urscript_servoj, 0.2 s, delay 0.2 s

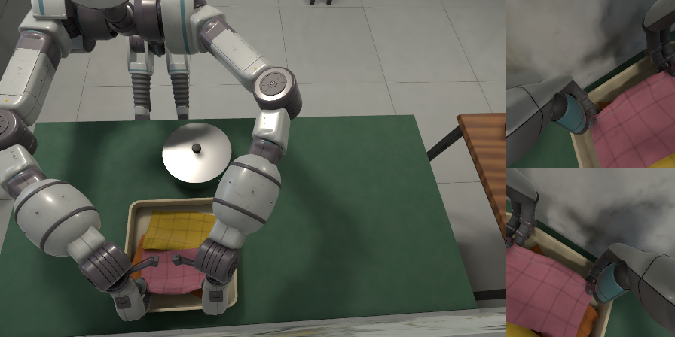R joints 129 7 -95 55 83 -75 48, 940 86 859, -33 1 -95, 95 2 -33, 0, tips 22 53 151, 29 70 154, 6 67 152. L joints -40 144 64 67 98 -63 30, 936 288 857, -33 0 -95, -95 -2 33, 0, tips 23 -52 152, 31 -70 154, 6 -65 152. Torso joints 289. Base. Camera 1017 345 1850, -42 7 -90, 4 100 5
servoj([2.2520, 0.1292, -1.6643, 0.9539, 1.4427, -1.3094, 0.8397]) # right
rq_move(255) # right
set_thumb([0.022, 0.053, 0.151]) # right
set_index([0.029, 0.070, 0.154]) # right
set_middle([0.006, 0.067, 0.152]) # right
servoj([-0.6944, 2.5061, 1.1108, 1.1727, 1.7186, -1.0997, 0.5303]) # left
rq_move(255) # left
set_thumb([0.023, -0.052, 0.152]) # left
set_index([0.031, -0.070, 0.154]) # left
set_middle([0.006, -0.065, 0.152]) # left
set_torso([0.289])
set_base([0.000, 0.000, 0.0000])

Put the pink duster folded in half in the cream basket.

servoj([2.2614, 0.1371, -1.6779, 0.9741, 1.4467, -1.2941, 0.8549]) # right
rq_move(221) # right
set_thumb([0.022, 0.037, 0.154]) # right
set_index([0.030, 0.077, 0.155]) # right
set_middle([0.006, 0.077, 0.155]) # right
servoj([-0.6864, 2.4933, 1.1082, 1.1979, 1.7032, -1.0811, 0.5481]) # left
rq_move(227) # left
set_thumb([0.021, -0.038, 0.154]) # left
set_index([0.030, -0.075, 0.155]) # left
set_middle([0.005, -0.076, 0.155]) # left
set_base([0.000, 0.000, 0.0002])
